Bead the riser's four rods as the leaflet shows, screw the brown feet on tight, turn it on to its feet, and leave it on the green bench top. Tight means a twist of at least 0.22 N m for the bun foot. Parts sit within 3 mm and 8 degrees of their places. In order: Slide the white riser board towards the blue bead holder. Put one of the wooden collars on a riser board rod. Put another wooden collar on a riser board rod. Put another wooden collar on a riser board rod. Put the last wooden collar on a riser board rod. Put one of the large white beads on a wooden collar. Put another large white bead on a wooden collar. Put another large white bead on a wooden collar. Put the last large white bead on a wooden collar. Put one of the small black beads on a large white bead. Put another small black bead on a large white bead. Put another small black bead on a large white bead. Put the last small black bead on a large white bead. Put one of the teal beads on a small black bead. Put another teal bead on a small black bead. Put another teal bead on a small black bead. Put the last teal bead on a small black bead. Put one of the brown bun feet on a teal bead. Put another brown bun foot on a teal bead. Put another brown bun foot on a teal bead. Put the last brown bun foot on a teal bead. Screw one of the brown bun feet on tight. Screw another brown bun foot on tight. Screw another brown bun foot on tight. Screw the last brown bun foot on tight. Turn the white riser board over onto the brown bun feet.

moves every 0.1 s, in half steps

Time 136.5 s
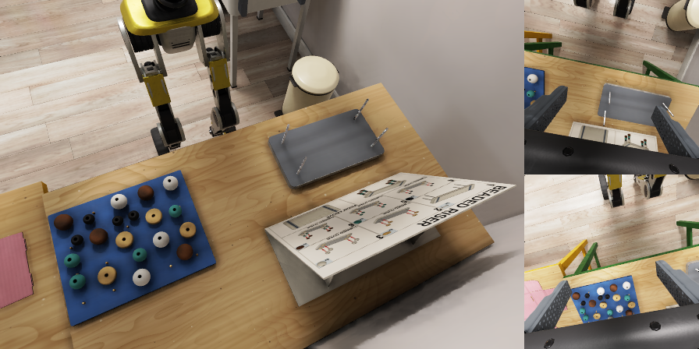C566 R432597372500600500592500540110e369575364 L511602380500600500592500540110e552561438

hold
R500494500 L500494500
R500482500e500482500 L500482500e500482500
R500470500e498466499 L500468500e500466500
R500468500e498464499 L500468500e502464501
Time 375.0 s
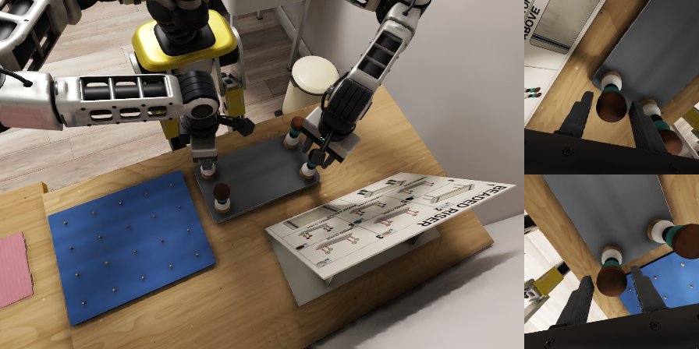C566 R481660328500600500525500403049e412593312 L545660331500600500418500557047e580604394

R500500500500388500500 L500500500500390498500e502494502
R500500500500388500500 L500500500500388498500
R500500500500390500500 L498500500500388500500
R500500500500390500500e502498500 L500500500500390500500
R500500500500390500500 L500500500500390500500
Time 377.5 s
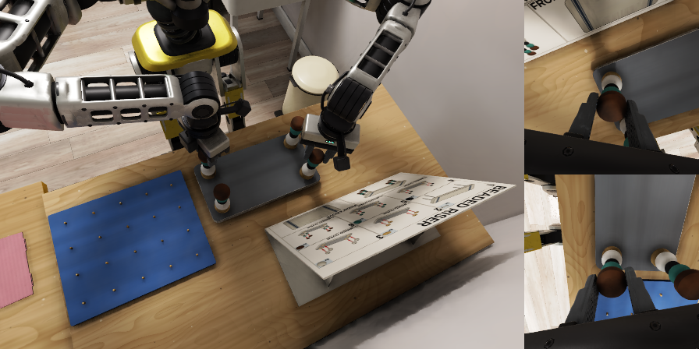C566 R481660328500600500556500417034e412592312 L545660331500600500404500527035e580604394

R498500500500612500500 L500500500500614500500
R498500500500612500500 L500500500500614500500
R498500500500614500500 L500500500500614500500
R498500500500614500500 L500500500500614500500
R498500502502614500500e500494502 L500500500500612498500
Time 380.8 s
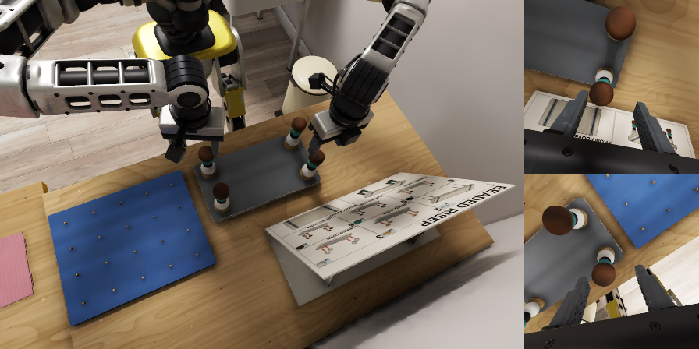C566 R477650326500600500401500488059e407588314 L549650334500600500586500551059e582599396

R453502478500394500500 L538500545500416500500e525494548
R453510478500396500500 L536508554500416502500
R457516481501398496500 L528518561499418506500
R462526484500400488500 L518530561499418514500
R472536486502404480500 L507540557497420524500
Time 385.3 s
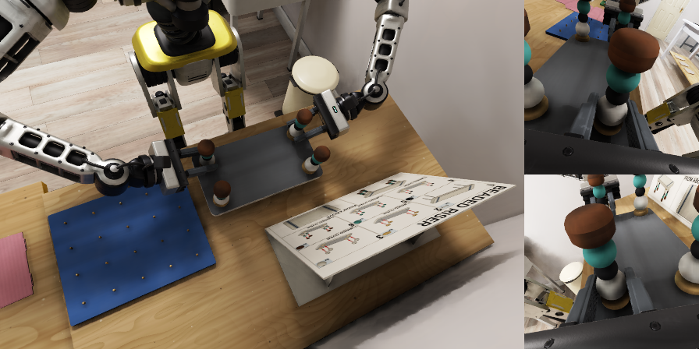C566 R484665330584534543540515410034e374621328 L532665351412534467460485590034e590620436

R500464500534500513500 L502464502532502515500
R500462500539500516500 L502462502537500518500e504482482
R498458502545500520500 L499460504543500521500
R498458502551502521500 L500458502548500524500
R498462502557502522500e515488487 L500462502554500527500
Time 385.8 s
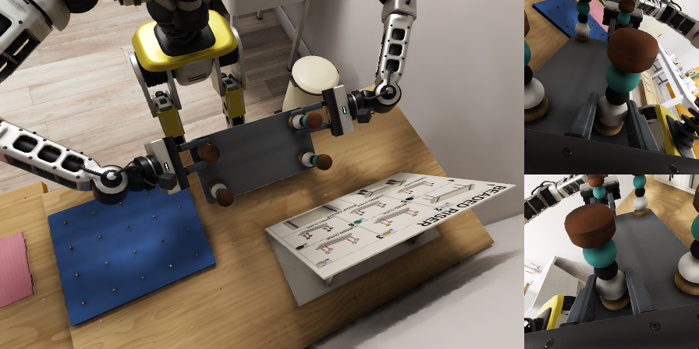C566 R484655331578528556532559426034e377617325 L532655351406528480467442574034e591616431

R500468500561504523500e515492489 L500466500557498530500
R501472494565510520500e511504494 L503472496558492535500
R504480491569514521500e507506497 L504478491560486537500
R507488485573520521500 L507488485565480540500
R511492476575528524500 L511492478568474539500
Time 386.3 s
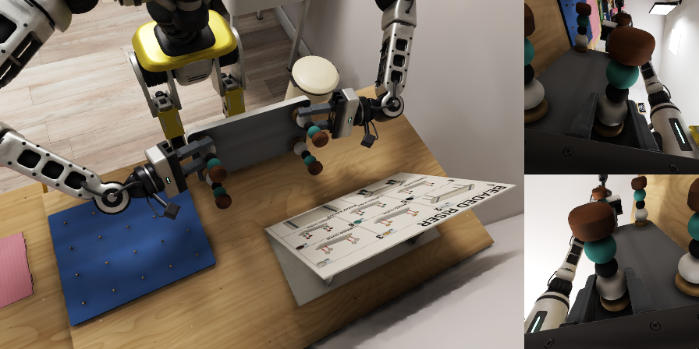C566 R486650328582505557510597477034e380618323 L533649349402505479490403523034e590618427

R512496470574534528500 L512498470570468537500
R513498466575536534500 L513498466573464532500e503492515
R516500464571536539500 L516498464576464526500e506478520
R516500464569534543500 L518500465579464523500e507472518
R513500466566530544500 L515502466578468518500
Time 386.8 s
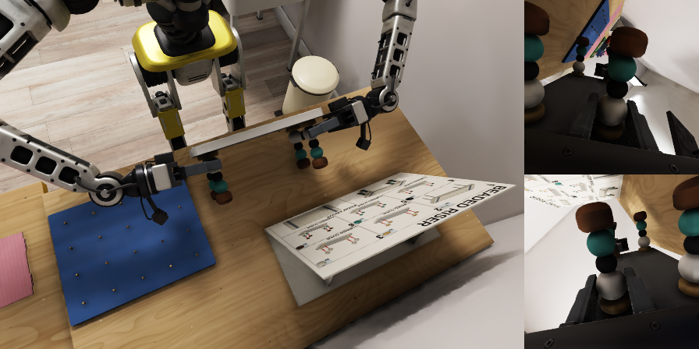C566 R490650318595507530479586546034e377616325 L537650339414507450520413454034e591615430

R512502470562526546500 L514502470575474514500
R510508473558520547500e516444483 L513508476573480513500
R508514479556516544500e527438477 L512514480571484513500
R506522483553510542500e538444475 L510522484567490512500e501478486
R503528486550506535500e546456477 L507528487563494513500e497472454
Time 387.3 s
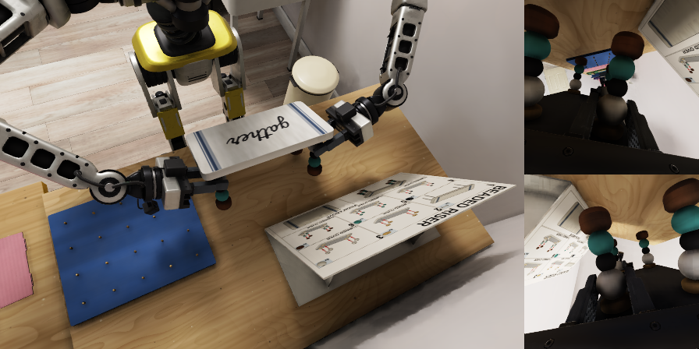C566 R492654312591532526463538585034e382602320 L540654333419532450537461416034e592607427

R502530492547502530500e545472479 L504530493556496516500e493470445
R501528496544502525500e534490485 L503524496550500516500e494484452
R500528502539500520500e529504488 L500526502542500515500e492498460
R498528502531500517500e524512491 L499530504534500513500e488504467
R498530502520500510500e516522493 L500532502522500511500e492510472
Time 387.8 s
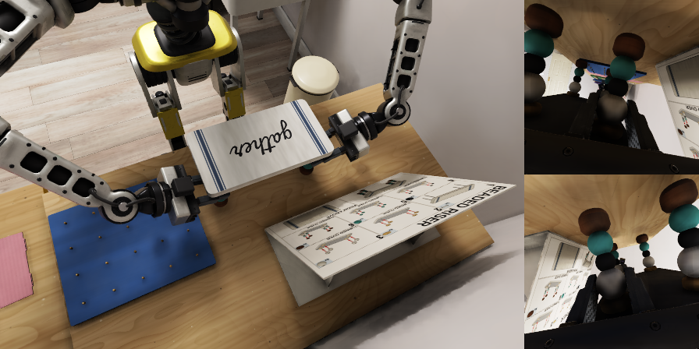C566 R493662311584538538460499592034e392600316 L540662332415538463540501408034e590603415

R498534502511500504500 L500534502511500506500
R500526502 L500526502
R500516502500500500500 L502516500500500500500
hold
hold
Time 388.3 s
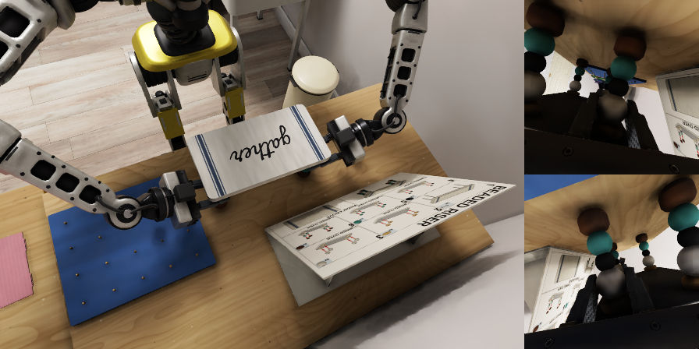C566 R493667311584538539460495591034e394605315 L540667332414537465540505408034e589606411

L500504502
hold
R500498500500500500500 L500498500500500500500
hold
hold
L500498502500500500500
L500498500
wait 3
R500498500500500500524 L500498500502500500524
R500500500 L500500500500500500500
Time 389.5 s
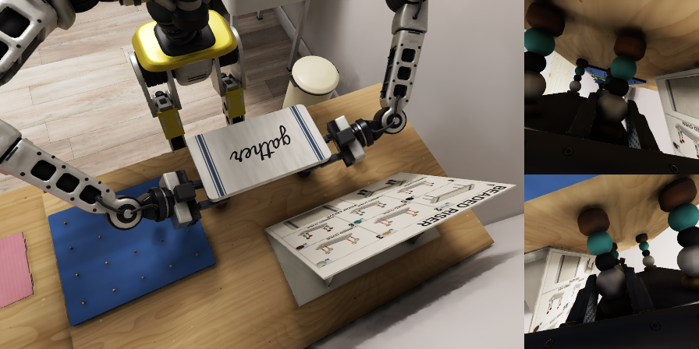C566 R493667311584538539460495591034e394605315 L540667332414537465540506409048e589606411

hold
hold
hold
hold
hold
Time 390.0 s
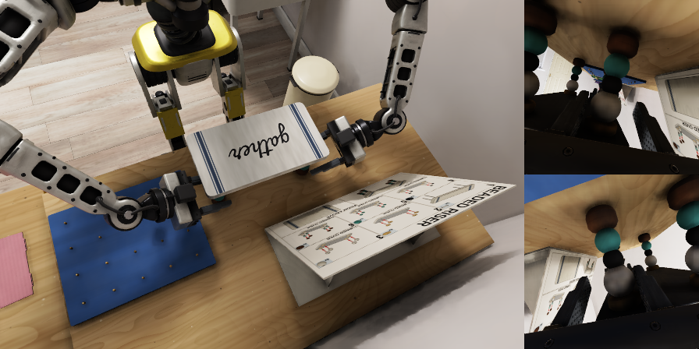C566 R493667311584538539460494591058e394605315 L540667332414537465540505408058e589606411

hold
hold
R490500498498500500500 L509500506498500500500
R477502493 L522502513496500497500
R456502485498500500500 L543502521
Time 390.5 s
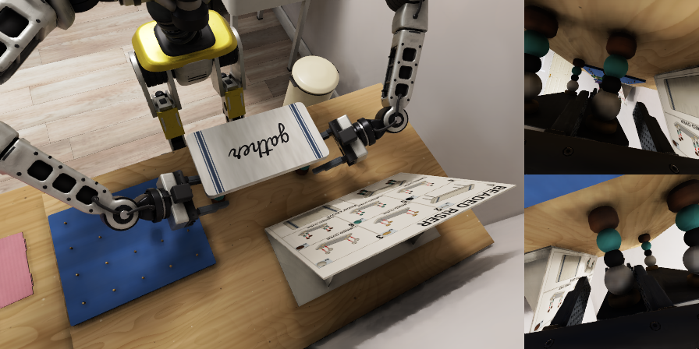C566 R490667311584538539460496591058e392605316 L543667334414537464540503408058e589606413

R438500473e458504518 L562500527
R429496467e455502521 L571496531
R429490469e457498522 L569488531
R438470473 L559470529
R451446480e459484522 L548448522e506488538
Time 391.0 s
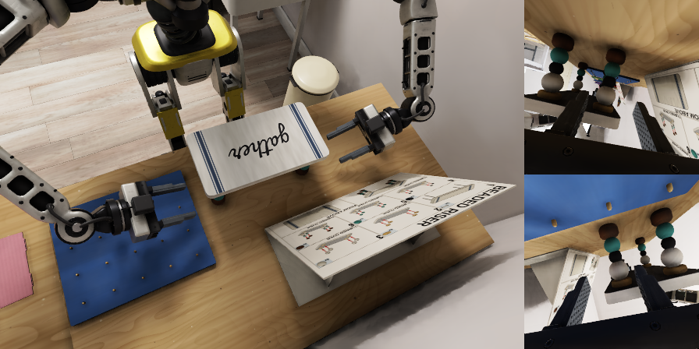C566 R472664303584538538460497592058e381604321 L560664341415538464540503408058e591605420

R466438487e465482521 L536440516e505486534
R477456491 L522456511
R489476494 L511474504
hold
R500498500 L500498500
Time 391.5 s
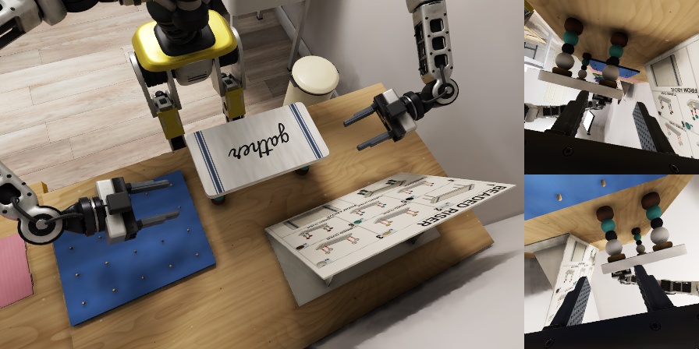C566 R467654300584538538460497591058e375601325 L566654344415538464540503408058e592602425

hold
hold
hold
hold
hold
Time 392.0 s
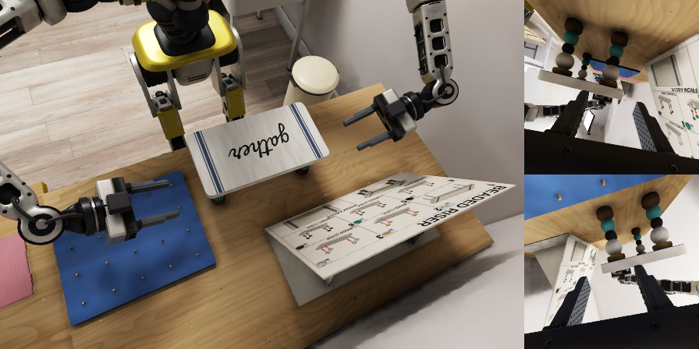C566 R467654300584538539460496591058e375601325 L566654344415538464540503408058e592602425

hold
hold
hold
hold
hold
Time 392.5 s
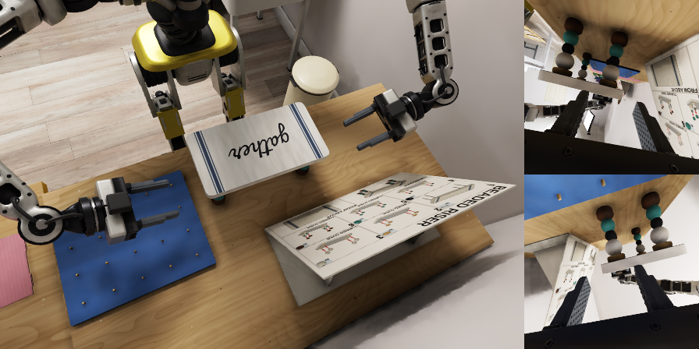C566 R467654300584538539460496591058e375601325 L566654344415538464540503408058e592602425

done
